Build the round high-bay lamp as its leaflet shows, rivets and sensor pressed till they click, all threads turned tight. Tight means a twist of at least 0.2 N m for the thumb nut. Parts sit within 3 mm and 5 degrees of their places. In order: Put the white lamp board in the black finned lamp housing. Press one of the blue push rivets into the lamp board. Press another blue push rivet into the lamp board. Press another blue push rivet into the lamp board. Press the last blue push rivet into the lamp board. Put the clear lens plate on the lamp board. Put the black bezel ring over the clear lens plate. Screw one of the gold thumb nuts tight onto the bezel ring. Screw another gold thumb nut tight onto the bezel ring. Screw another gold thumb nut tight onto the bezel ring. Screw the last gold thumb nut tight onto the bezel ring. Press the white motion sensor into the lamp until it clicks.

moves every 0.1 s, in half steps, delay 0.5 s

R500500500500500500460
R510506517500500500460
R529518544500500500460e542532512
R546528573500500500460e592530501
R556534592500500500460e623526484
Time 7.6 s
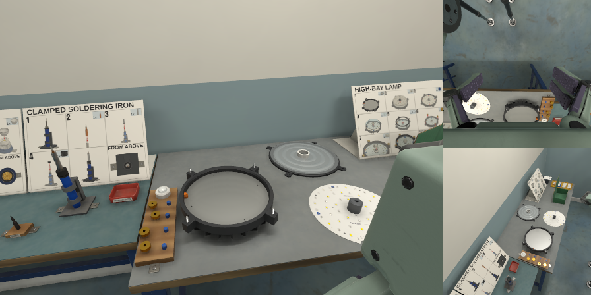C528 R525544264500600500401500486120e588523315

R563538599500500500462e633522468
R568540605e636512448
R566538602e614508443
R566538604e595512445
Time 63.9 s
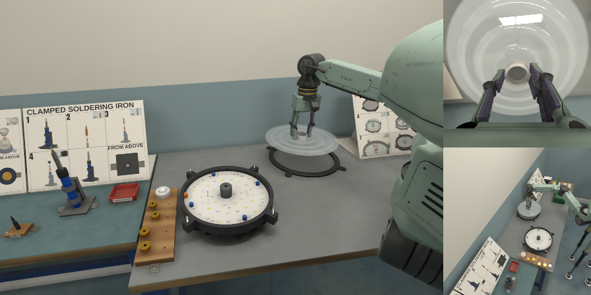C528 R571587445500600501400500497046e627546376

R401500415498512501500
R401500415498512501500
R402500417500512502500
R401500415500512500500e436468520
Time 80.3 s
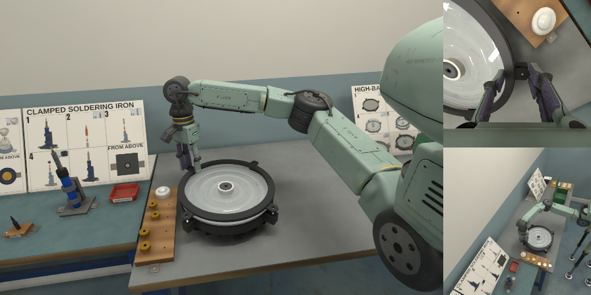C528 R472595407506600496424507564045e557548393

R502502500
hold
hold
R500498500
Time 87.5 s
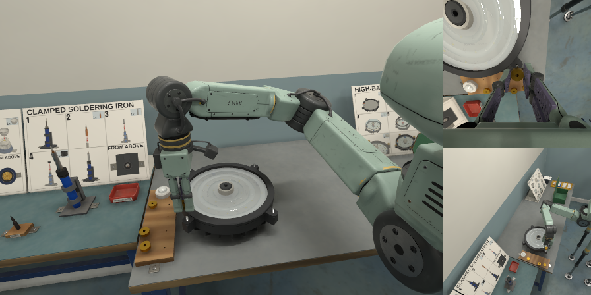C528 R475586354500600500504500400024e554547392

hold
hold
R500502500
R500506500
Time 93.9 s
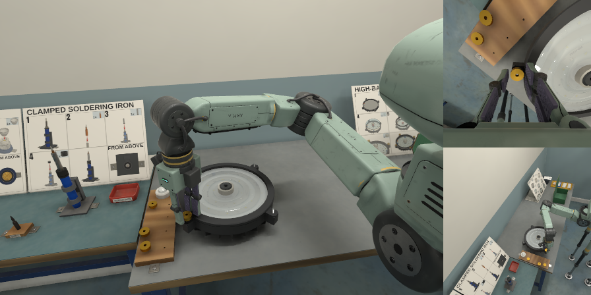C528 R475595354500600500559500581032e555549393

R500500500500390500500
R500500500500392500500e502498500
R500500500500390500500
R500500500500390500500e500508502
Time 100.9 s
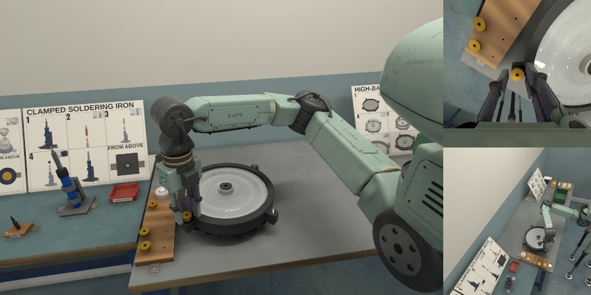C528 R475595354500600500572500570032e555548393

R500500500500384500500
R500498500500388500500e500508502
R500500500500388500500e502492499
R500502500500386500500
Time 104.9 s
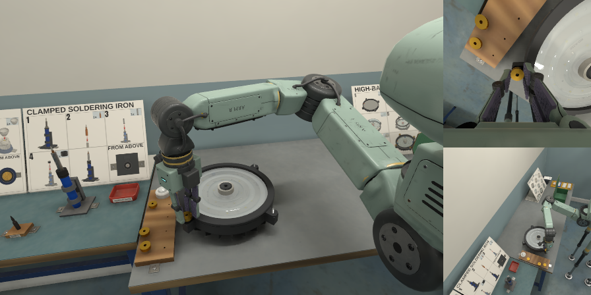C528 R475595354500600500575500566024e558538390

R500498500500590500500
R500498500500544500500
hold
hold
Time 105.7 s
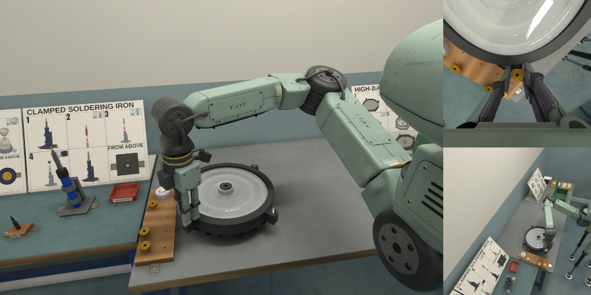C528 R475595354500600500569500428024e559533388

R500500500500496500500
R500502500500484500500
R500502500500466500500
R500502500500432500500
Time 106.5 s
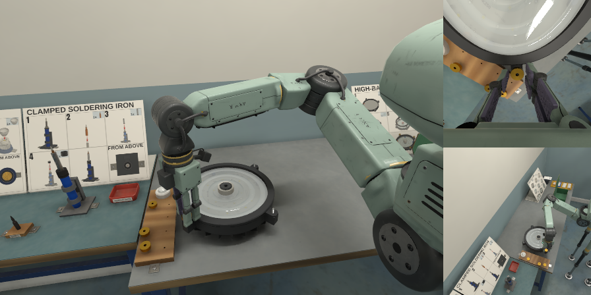C528 R475595354500600500572500431032e559533388

R500502500500386500500
R500500498500386500500e490538508
R500500498502384500500
R500500500502384500500e498502500
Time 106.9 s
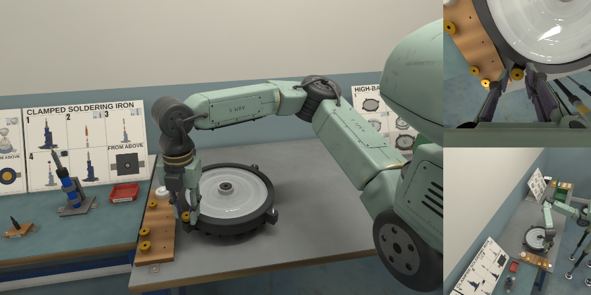C528 R475595354500600500598500479032e558540391

R500500500500388500500
R500500500500384500500e502498500
R500500502500386500500e502490499
R500500502500384500500
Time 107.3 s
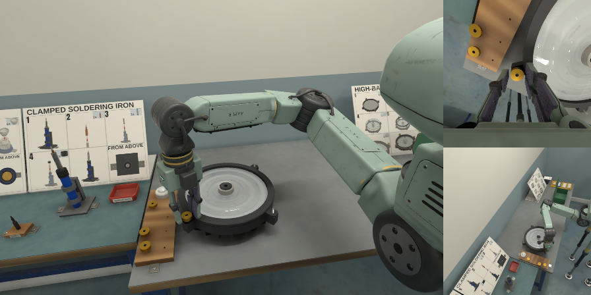C528 R475595354500600499573500568032e556548393

R500500500500386500500e500500500
R500500500500386500500e500492498
R500500500500388500500
R500500500500386500500e500500500
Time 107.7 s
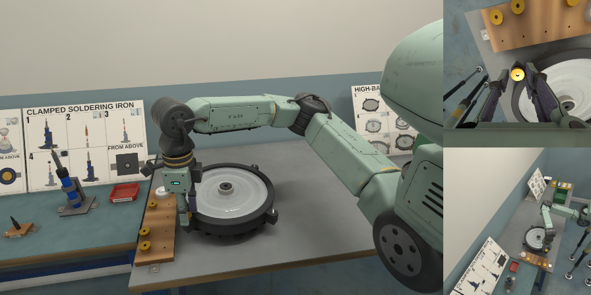C528 R475596354500600500495500600032e555549393

R500500500500386500500e500494498
R500498500500386500500
R500500500500384500500e500494498
R500502500500386500500
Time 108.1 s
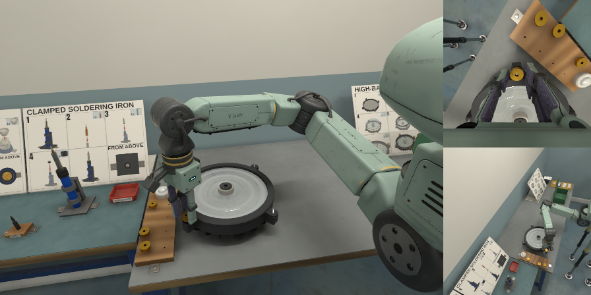C528 R475596354500600500421500561032e556549393

R500500498500386500500e498506501
R500500500500388500500e500492498
R500500500500392500487
R500500500500434500500
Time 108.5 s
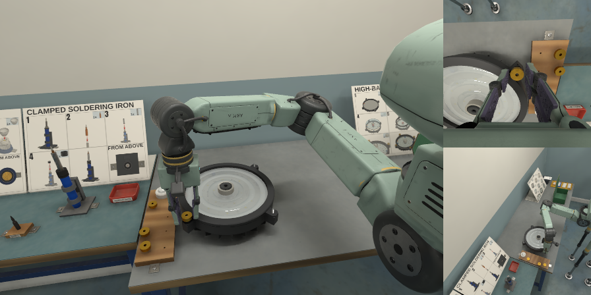C528 R475595354500600500402500479032e555550393

R500500500500474500500
hold
hold
hold
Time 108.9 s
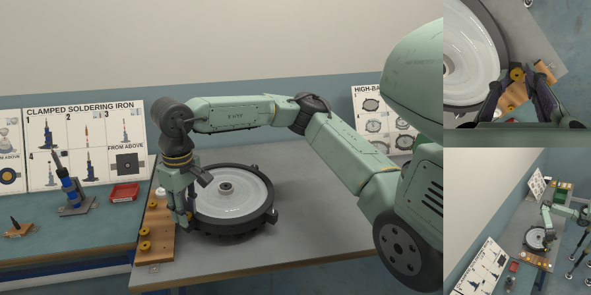C528 R475595354500600500443500418032e555549393

R500500500500510500493
R500500500500550500504
R500500500500594500500
R500500500500612500500
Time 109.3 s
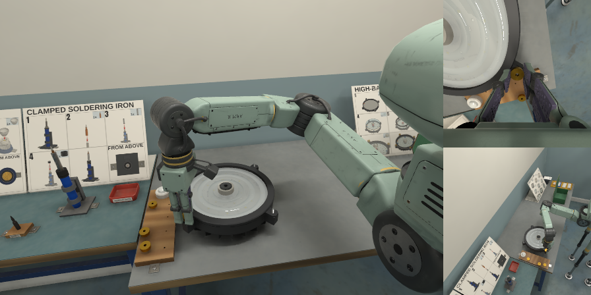C528 R475596354500600500480500402024e555550393

R500500500500614500500
R500500498500618500500
R500500500500616500500
R500500500500618500500e502478492
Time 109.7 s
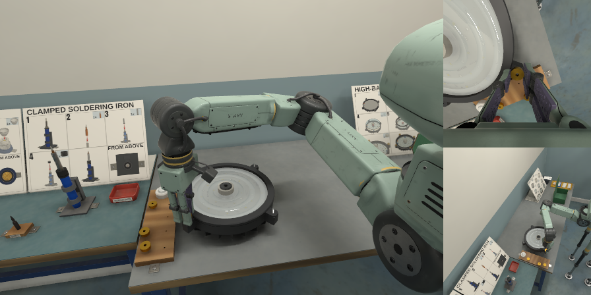C528 R475596354500600500455500411024e555549393

R500500500500620500500e501488496
R498500500500616500500e498502501
R498498500500616500500e498500500
R498498500500616500500e499496498
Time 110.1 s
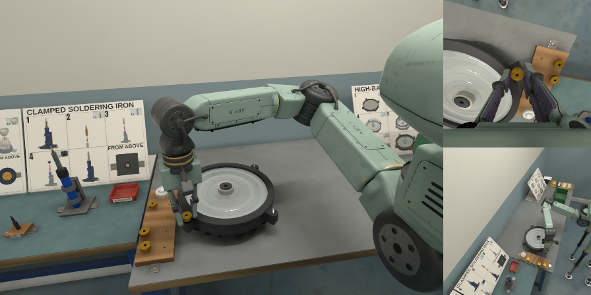C528 R475596354500600500406500467024e557542391

R498498500500618500500e498500500
R498498500500618500500e500492498
R500498500500620500500e500500500
R500498500500620500500e500496498
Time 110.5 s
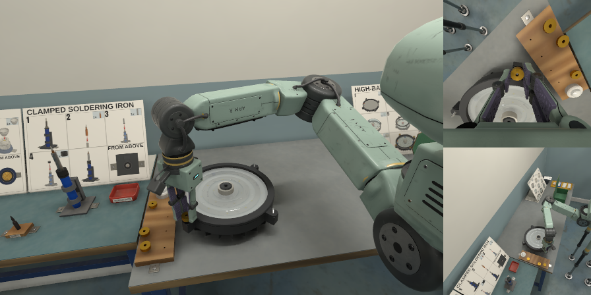C528 R475596354500600500421500561024e558539390

R500498500500620500500e498506501
R500498500500618500500
R500498500500616500500e498502500
R500498500500618500500e500502500
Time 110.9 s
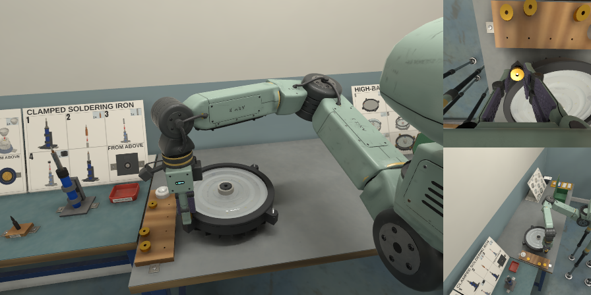C528 R475596354500600500496500600024e558538390

R500498500500618500500e498506501
R500498500500618500500e498498500
R500498500500618500500e501488496
R500498500500616500500e500496498
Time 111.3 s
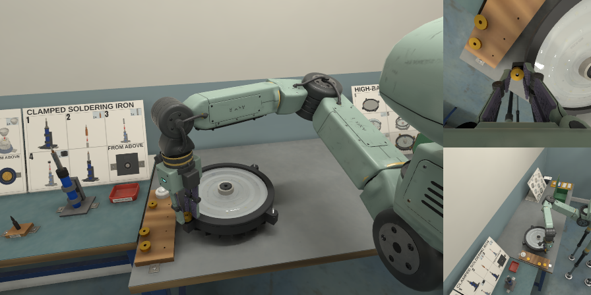C528 R475596354500600500576500565024e558537390

R500498500500612500500
R500498500500570500500
R500498500500526500500
hold
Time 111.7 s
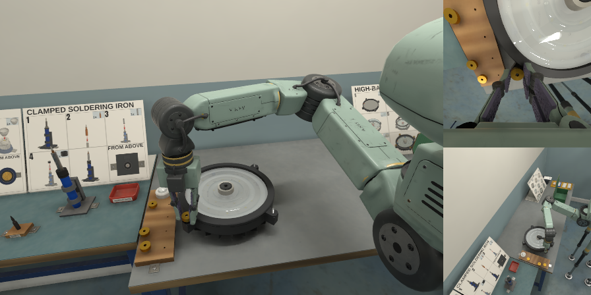C528 R475596354500600500598500482024e558538390

hold
R500498500500500500510
R500498500500500500508
hold
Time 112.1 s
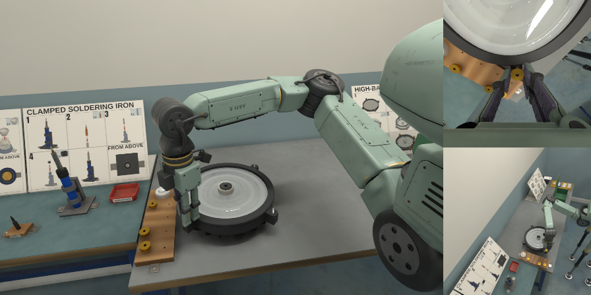C528 R475596354500600500569500428024e559535389

hold
R500500500500498500500
R500502500500484500500e499514506
R500502500500464500500
R500502500500430500500
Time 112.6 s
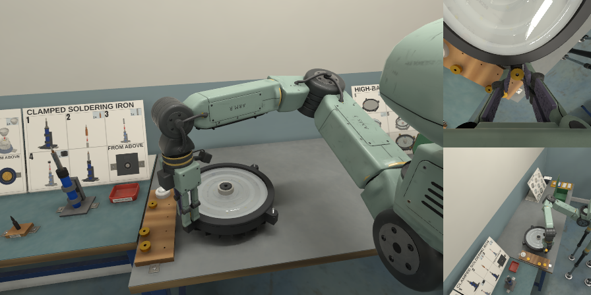C528 R475595354500600500568500427028e559535389

R502500500500400498500
R500500500500384500500
R500500500500380500500e489540510
R500500498500382500500
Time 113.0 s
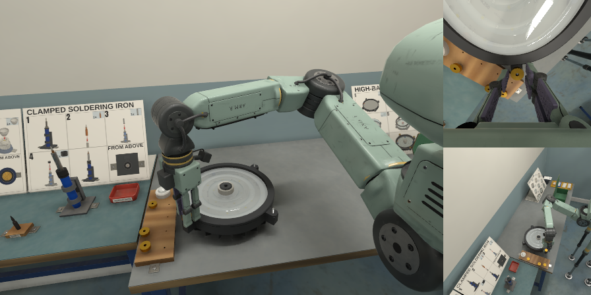C528 R475595354500600500572500430032e558536389

R500500498500384500500
R500500500500382500500e493518503
R500500500500380500500e498500500
R500500500500382500500
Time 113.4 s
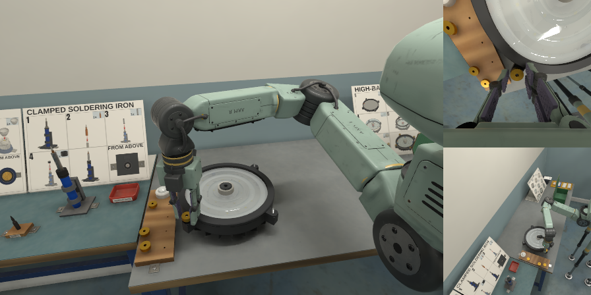C528 R475596354500600500599500490032e557542391

R500500500500384500500e498500500
R500502500500382500500e500500500
R500500500500382500500
R500500500500382500500e502492499
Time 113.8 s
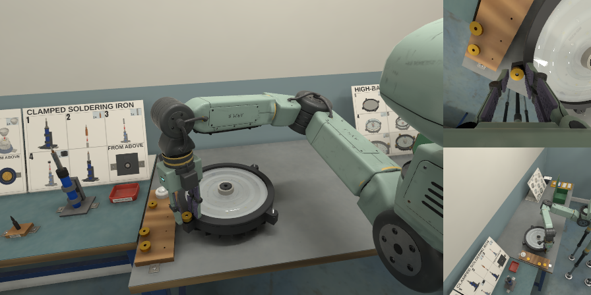C528 R475596354500600500571500571032e556549393

R500500502500382500500
R500498500500384500500e500508502
R500500500500380500500e502498500
R500502500500380500500
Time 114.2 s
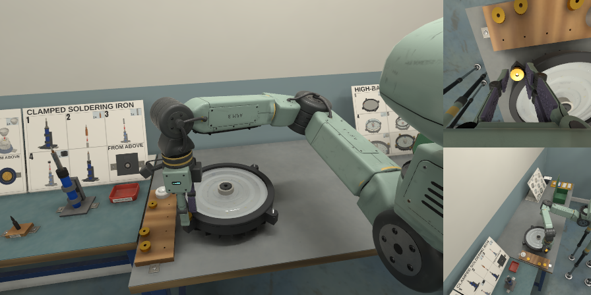C528 R475596354500600500490500599032e555549393

R500500500500382500500e504498501
R500500500500384500500e502492499
R500500500500382500500
R500500500500382500500e500500500
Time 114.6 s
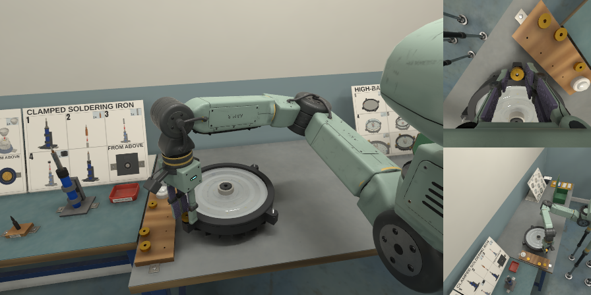C528 R475595354500600500417500555032e555550393

R500500500500384500500e500492498
R500500500500382500500
R500500500500390500480
R500500502500430500500
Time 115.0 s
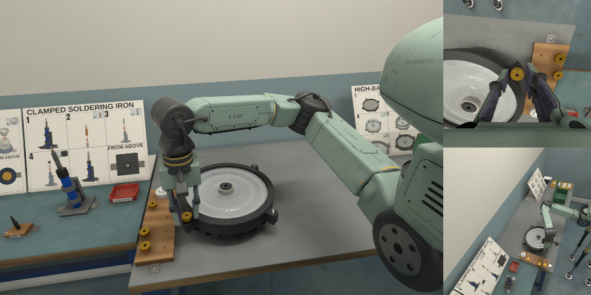C528 R475596354500600500405500469032e556549393

hold
R500500498
hold
hold
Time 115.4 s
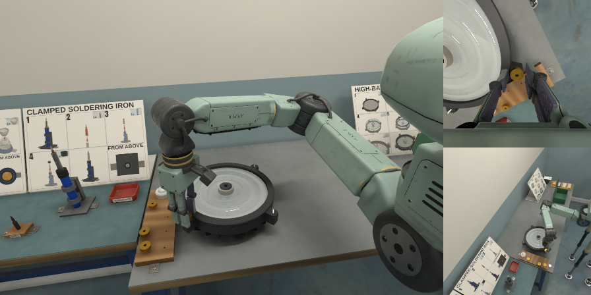C528 R475596354500600500463500407032e555550393

hold
hold
R500500500500506500500
R500500500500548500500
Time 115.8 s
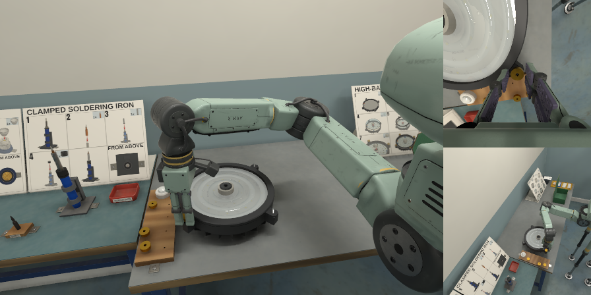C528 R475596354500600500493500400030e555553394

R500500500500592500500
R500500500500610500500
R500500500500616500500
R500500500500614500500
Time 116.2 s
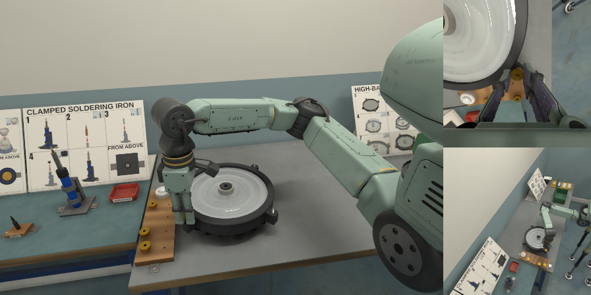C528 R475596354500600500493500400024e555553394

R498500500500614500500
R498500500500616500500
R500500500500616500500
R500500500500616500500e503482495
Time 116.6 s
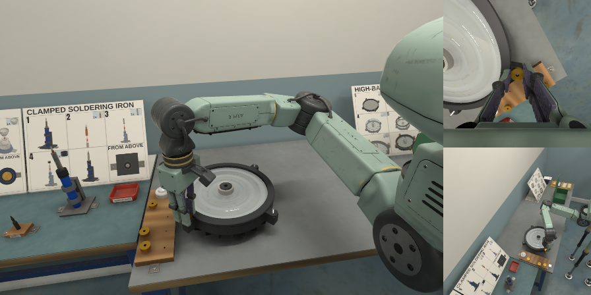C528 R475596354500600500440500420023e556548393

R500500500500618500500e501492496
R500498500500614500500e498502500
R500498500500616500500e498502500
R500498500500616500500e500498500
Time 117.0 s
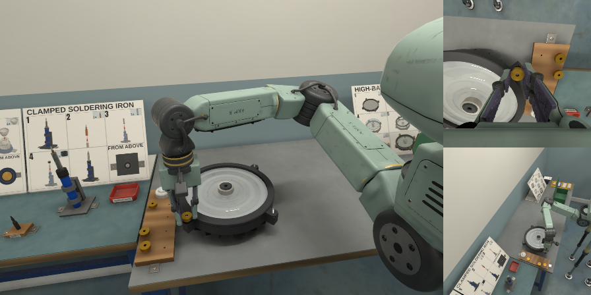C528 R475596354500600500400500492023e557541391

R500498500500614500500e500500500
R500498500500614500500e500494498
R500498500500612500500e500500500
R500498500500614500500e500498500
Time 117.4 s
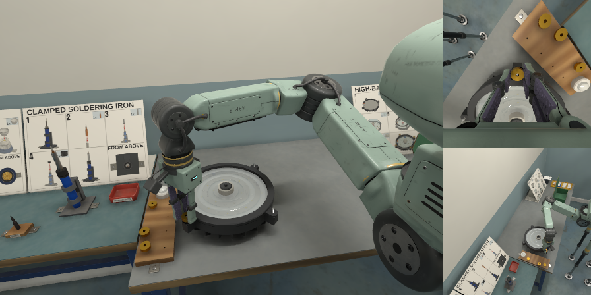C528 R475596354500600500430500572023e558539390

R500498500500610500500e496506501
R502498500500594500500
R502498500500570500500e503490497
R502498500500542500500
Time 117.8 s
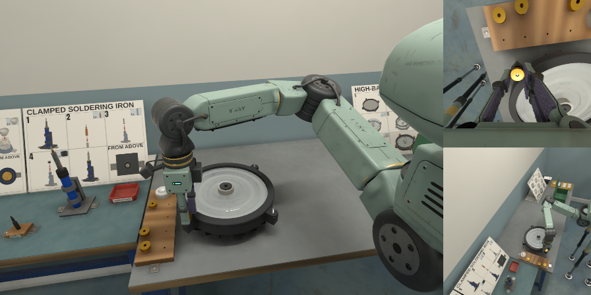C528 R475596354500600500500500600023e558538390

hold
hold
hold
R500498500500548500500e497512503
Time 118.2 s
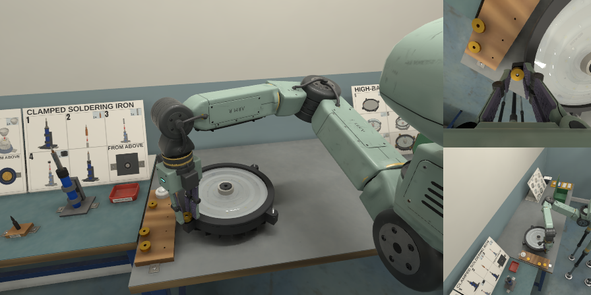C528 R475596354500600500578500562023e558538390

R500498500500594500500e498500500
R500498500500612500500e498504501
R500500500500616500500e500500500
R500500498498616500500
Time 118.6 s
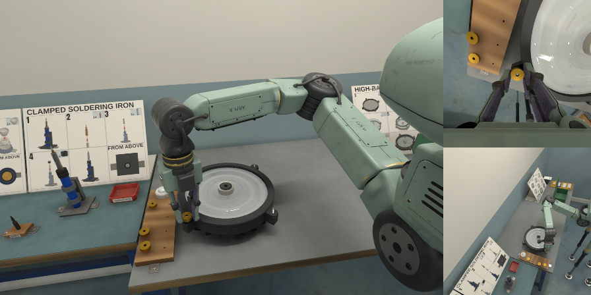C528 R475596354500600500588500547023e558537390

R502500500500606500500
R500500500500568500500
R500500498500524498500
hold
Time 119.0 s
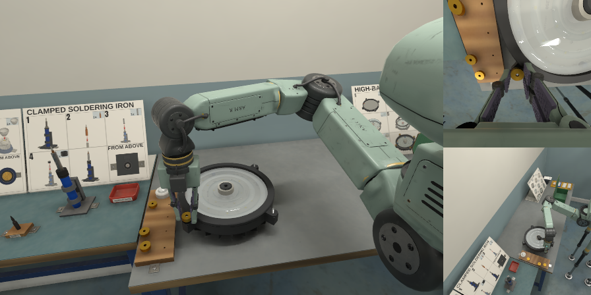C528 R475596354499600500600501494024e558538390

hold
R500500500498500500510
R500500500498500500508
R500498500500500500500
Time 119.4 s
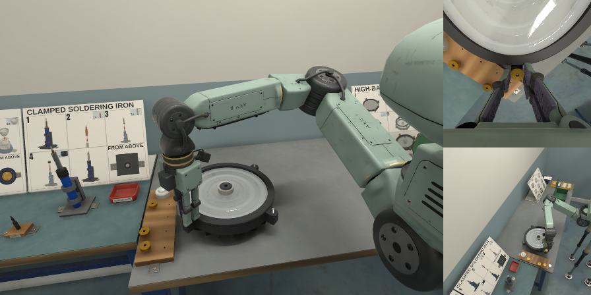C528 R475596354499600500572501430024e559533388

hold
R500500500500492500500
R500502500500476500500e496518507
R498502500500452500500
